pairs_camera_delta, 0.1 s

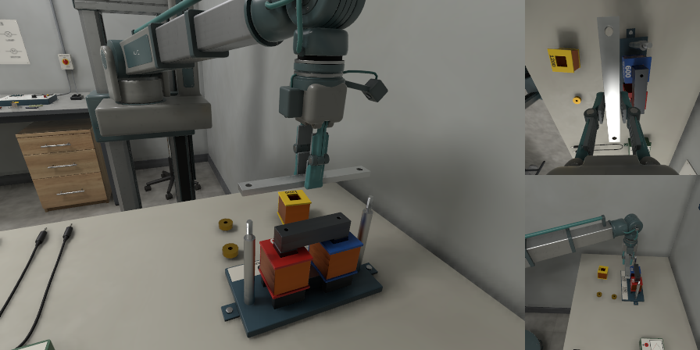R 69 -2 418, -2 90 43, 33 41 -85, 23. Camera 349, 2 -91 -42

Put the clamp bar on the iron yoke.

position x=+2 y=+9 z=-51 rotation rx=-0.5 ry=-1.4 rz=-0.7 grip=-23
